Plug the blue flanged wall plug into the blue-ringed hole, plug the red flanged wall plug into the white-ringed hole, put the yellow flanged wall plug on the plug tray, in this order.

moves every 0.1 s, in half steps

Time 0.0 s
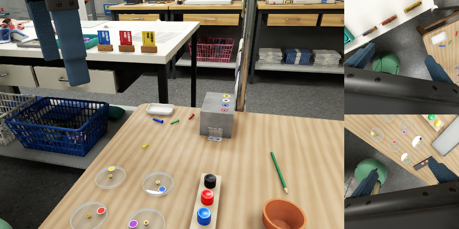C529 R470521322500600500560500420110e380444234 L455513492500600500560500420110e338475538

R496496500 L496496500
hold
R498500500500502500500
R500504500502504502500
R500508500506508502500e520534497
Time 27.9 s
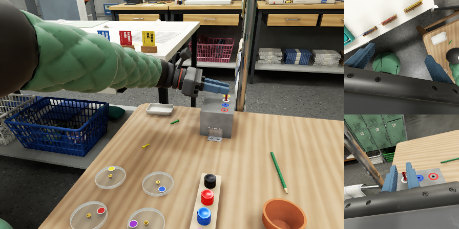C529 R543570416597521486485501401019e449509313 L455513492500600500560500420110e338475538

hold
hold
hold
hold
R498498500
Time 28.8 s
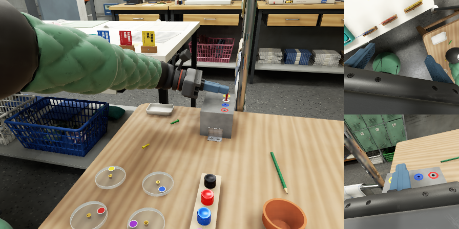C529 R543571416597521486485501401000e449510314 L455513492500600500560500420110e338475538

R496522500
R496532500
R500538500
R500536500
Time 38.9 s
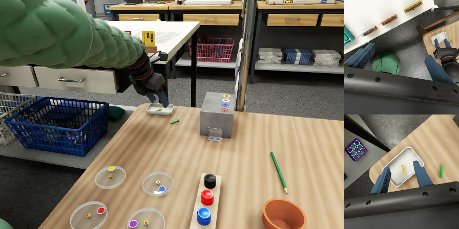C529 R490589438530589534576500435050e447497302 L455513492500600500560500420110e338475538

R496418500
R498412500
R496418500e500474502 Le514506489
R498438502e502476506
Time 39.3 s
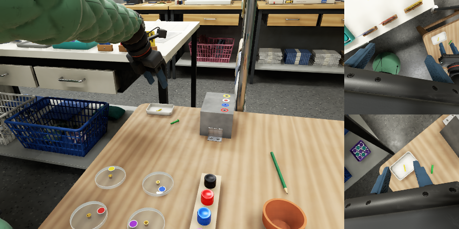C529 R490571438529589534576500435050e446491299 L455513492500600500560500420110e338475538

R498460500
R498482500
hold
hold
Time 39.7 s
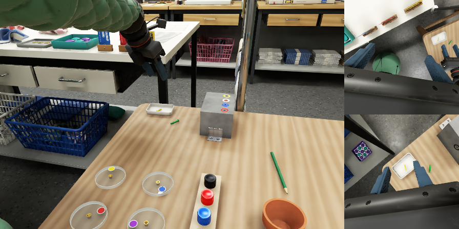C529 R490567438529589534576500435050e445489299 L455513492500600500560500420110e338475538

hold
hold
hold
hold
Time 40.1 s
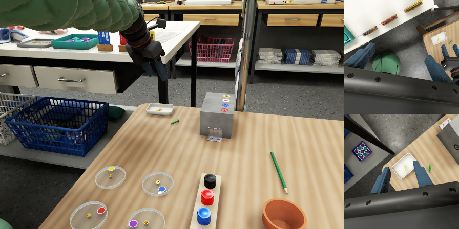C529 R490567438529589534576500435050e445489299 L455513492500600500560500420110e338475538

hold
hold
hold
hold
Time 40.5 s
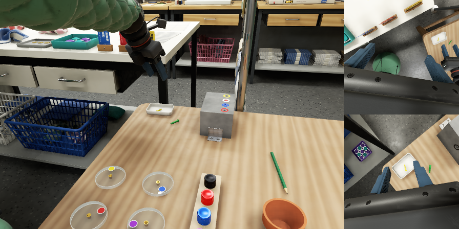C529 R490567438529589534576500435050e445489299 L455513492500600500560500420110e338475538

done
